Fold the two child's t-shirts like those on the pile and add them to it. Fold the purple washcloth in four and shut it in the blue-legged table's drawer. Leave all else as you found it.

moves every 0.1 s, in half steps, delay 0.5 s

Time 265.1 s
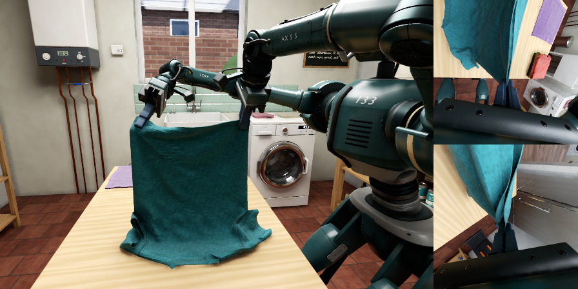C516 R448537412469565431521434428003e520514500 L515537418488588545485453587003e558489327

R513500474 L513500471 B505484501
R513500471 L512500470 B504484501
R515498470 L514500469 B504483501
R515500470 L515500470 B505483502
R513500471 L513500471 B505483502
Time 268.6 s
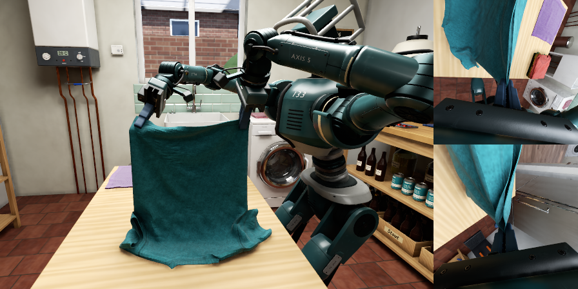C516 R448537411470565430521433428003e496506518 L515537418488588545485453587003e575509345

R502500496 L503498494 B501497500
hold
R501500497
L502500499
hold
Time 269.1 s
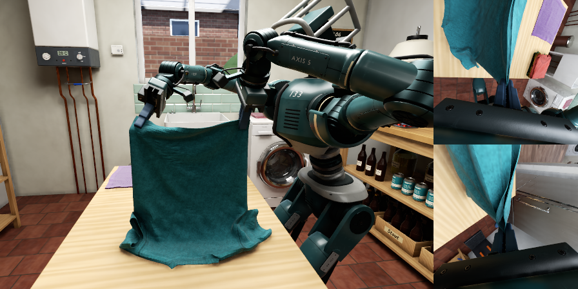C516 R448537411470565430521433428003e495506519 L515537418489588546485453587003e577510347

hold
hold
hold
hold
hold
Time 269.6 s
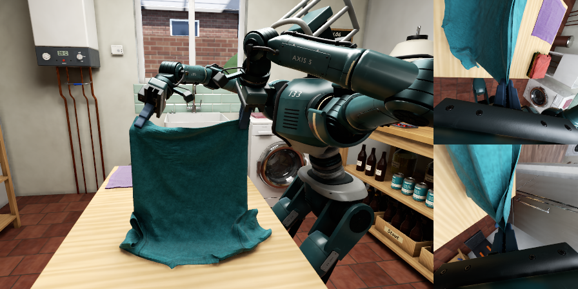C516 R448537411470565430521433428003e495506519 L515537417489588546485453587003e577510347

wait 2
R500508507501500497500 L500508507497500499500
R498518513 L496518514495500499500
R495526519502500496500 L495526519492500498500
R494530522501498495500 L497530523492500498500
R495532524501498495500 L496532525492500498500
R496534525503498494500 L493534527492500498500
R495540528503498494500 L495538531489500497500
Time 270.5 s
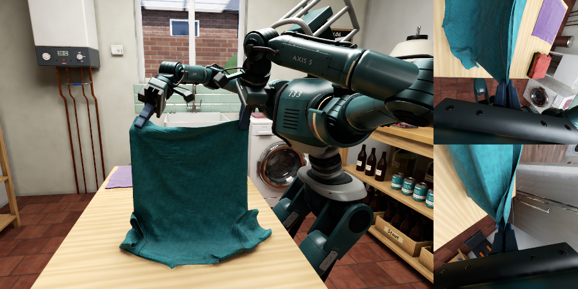C516 R448538412470566431521434428003e494506519 L515538418489589545485454587003e577510347

R493542532503500494500 L494542534486500496500
R492546535503498494500 L493546536486500496500
R493548536504498491500 L492548537486500496500e446470534
R492550537504498491500 L491550540484500496500
R493550539505498493500 L492550542484502496500
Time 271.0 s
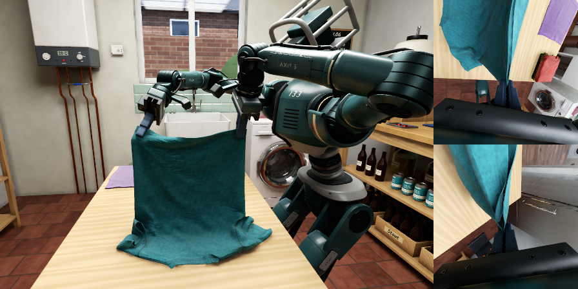C516 R447547418475568432519434427003e492511525 L514547425491592537484462591003e567506350

R494554541504498491500 L493552543485502497500
R492554542504498491500 L493552543485500497500
R490554543505498493500 L492554546482500497500
R491554544505496493500 L490554547482500497500
R491556544507496492500 L492554546483500498500
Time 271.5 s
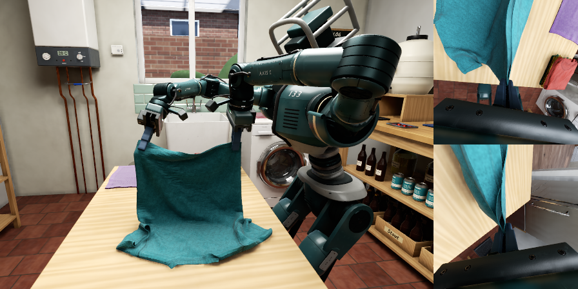C516 R445559428481572433516435426003e490518532 L512560435495597524483476596003e551499360

R491554544507498492500 L492554546485500497500e440496583
R493554543506498494500 L490554547483500498500
R493554543506498494500 L490552547483500498500
R492552542505498493500 L492550546485500497500
R491550540505496493500 L493550543485498497500
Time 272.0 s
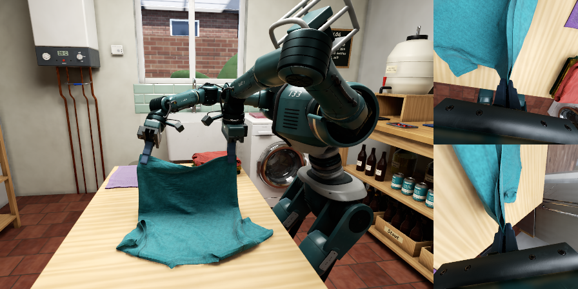C516 R442574439488576436513437423003e489527538 L509574448499600508483492598003e532497378

R492548537506496494500 L494546541486500499500
R493546536504498495500 L493544539487500498500
R494542534504498495500 L493542536487500498500
R493542532504498495500e501512502 L494540534487500498500
R494536526504498495500e502512499 L494536534490500499500
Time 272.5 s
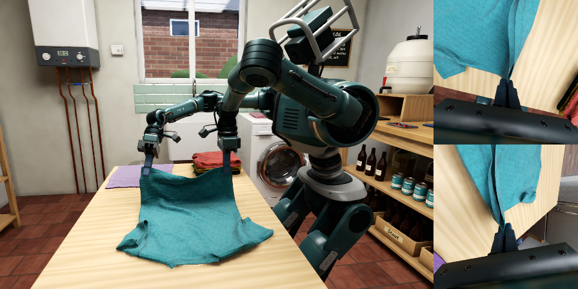C516 R440588451495579439511440421003e490535543 L507588460501600493483507598003e519500401

R496532525502498496500e500516500 L495532528491500501500
R495530524502498496500 L496528525493500500500
R494528522 L495526524493500500500
R497522515503498498500 L496522521493500500500
R499520514 L498518517495500499500
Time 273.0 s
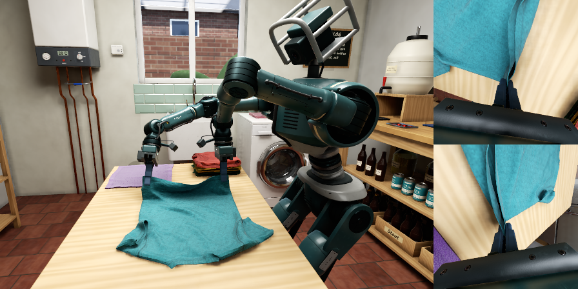C516 R438600460500582442511443419003e490540544 L505600470504598481483520597003e513508419

R499512510 L499512510
L499504503
L500500500498500501500
hold
hold
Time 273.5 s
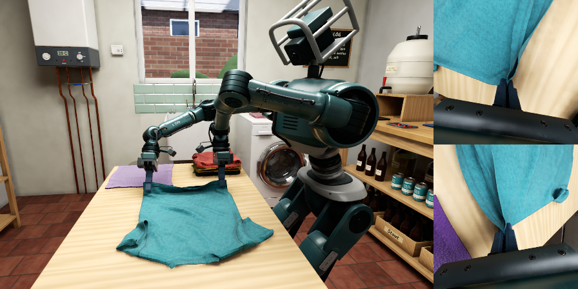C516 R437607465503583444511444418003e491544544 L504607477504596474483527595003e512515429

hold
hold
hold
hold
hold
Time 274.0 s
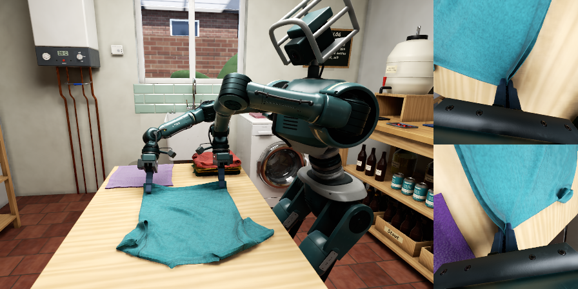C516 R437608466503583444511444418003e491544544 L504608478504596473483528595003e512515430

hold
hold
hold
R498500501499500498510 L500500500500500500510e496512493
R499500503499500498513 L499502503500500500513e495518496
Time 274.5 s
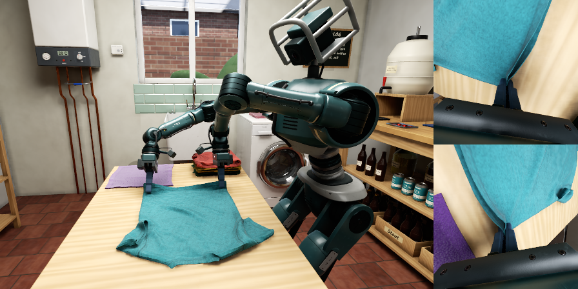C516 R437608466503583444511444418003e491544544 L504608477504596473483528595003e512515430

R499500505 L499504505e497514499
R500500507500500500510 L499502510500502500511
R498498513 L498502513
R497498515 L499502514e499516505
R497498518 L497502518e498524504
R496498521 L496502521e498526508
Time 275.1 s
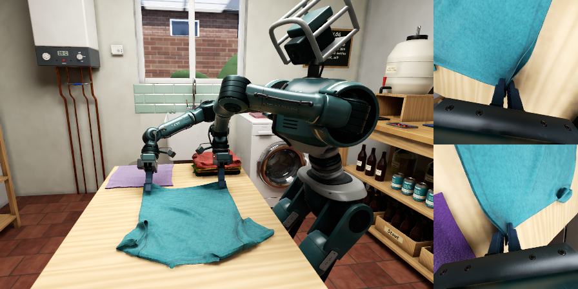C516 R437608466504583444511444418016e491544544 L504608478504596473483528595016e511518429

R495498524 L497500523e499522514
R497498523500500500503 L497498523500500500503e501514513
R499498514 L497498515e501510509
Le500504504
hold
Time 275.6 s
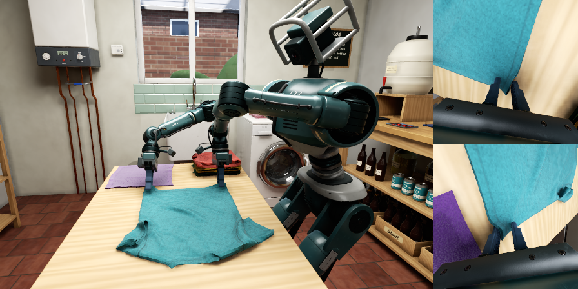C516 R436607470504583444511444418024e491544547 L503609482504596473484528595024e511522431

hold
hold
hold
R500494500502502499500 L500494500502500499500
R501488502503502498500 L500486500504502500500
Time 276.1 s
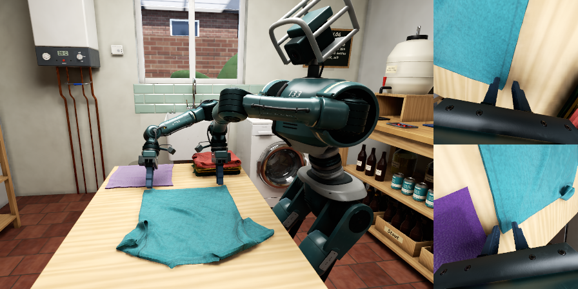C516 R435607474504582444511444418027e492543549 L503609485504596473484528595027e511524433

R501484502504502500500 L501482497
R501484502504502500500 L501480497504502500500
R502482503503502498500 L501478497505504501500
R504480502503504498500 L501478497507504500500
R504478502506504499500 L501476497507504500500
R506478503506504499503 L501476497506504499503
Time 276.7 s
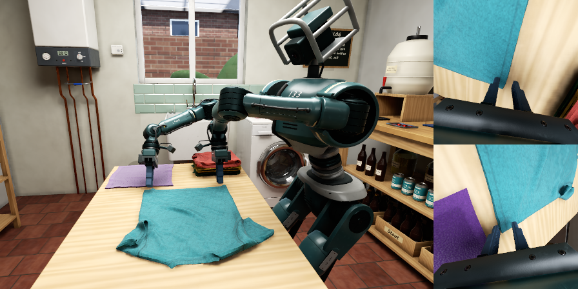C516 R436605474504584445509445417027e492542549 L503606485504597475485526595027e511523431

R507478505505504497500 L500474496507506500500
R510478506505504497500 L501476495507506500500
R509476504507506496500 L502476492509506499500
R511476503507510496500 L501476490509510499500
R515476505508516493500 L504476484510518497500
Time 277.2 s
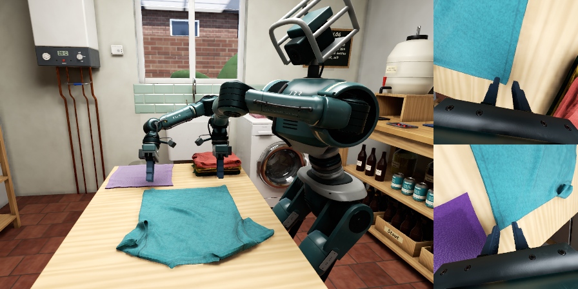C516 R436600475503586449506449414028e491538550 L503601485503598480488520597027e510520427

R520476507508520491500 L508474477510524494500
R525476507510524490500 L510474466510528494500e508484447
R529474506510524490503 L513474458510528494503
R534474510508526491500 L517474449510528494500
R539474512508526491500 L522474441511530496500
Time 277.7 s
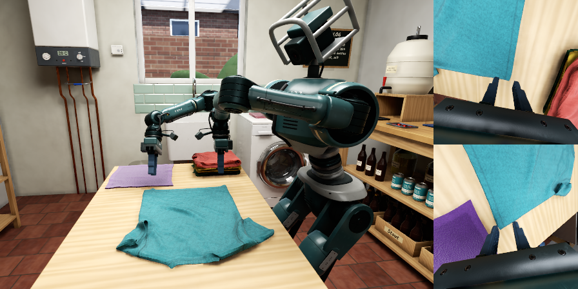C516 R440593476503589454497454411030e491531553 L504593482502599488498512599030e511516417

R544474512510526490500 L524476433513530495500
R545474511512528489500 L525476428512530493500
R548478511511528487500e510464513 L526480425510532494500
R548480511509528488500e510462510 L527482427510532494500
R550484510510528490500 L526484429512530493500
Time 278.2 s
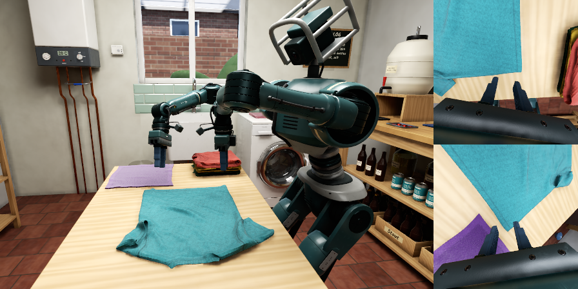C516 R448587479501593462472464411033e493523558 L508586470505600498525501597033e515513399

R552488509512528489500 L525488432512532493503
R549492509510528490500 L524494438510532494500e554508437
R546498508510528490500 L522498441509530495500e551510448
R545502506511526491500 L520502447506528494500
R546504503510526494500 L519506450504528495500
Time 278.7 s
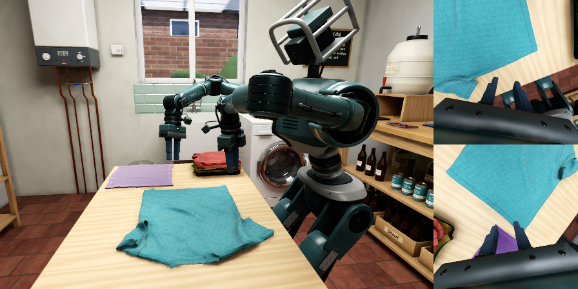C516 R461581482502596471447477419033e496514562 L515581450511599508551488585033e527515374

R544508500510526494500 L519510452502526496500
R544510500510526494500 L518514455502526496500
R543514498510524494500 L518518455502526496500
R544516496510524497500 L516520456503524498500
R543520494510522497500 L515522459503522498500
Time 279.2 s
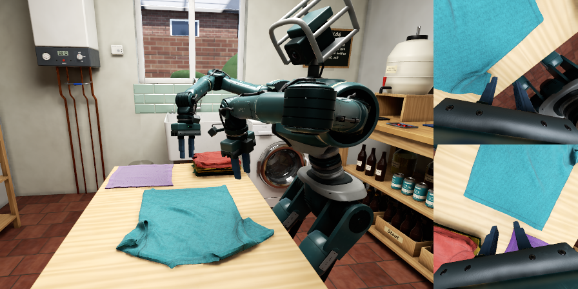C516 R474580484503598481427489433033e498508563 L521580435518598511571479567036e540519360

R543520494509522495500 L516524460502522496500
R538522494509522495500e496486472 L516524463502522496500
R538522494509520495500e495490471 L515526466502522496500
R537522492509518495500 L514526469502520499500
R535524493507518496500 L511526471502518499500
